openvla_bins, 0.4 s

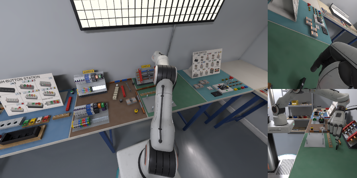R 336 -90 997, 0 71 71, 99 12 -12, 33, tips 21 29 177, 21 104 178, 9 62 105, -14 57 94, -30 55 85. Base. Head -19 45. Camera 1588, 0 -71 -71

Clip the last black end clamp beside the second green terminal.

127 156 152 128 128 128 62 128 128 128 128 128 128 128 128 128 128 128 128 128 128 128 128 128 128 128 128
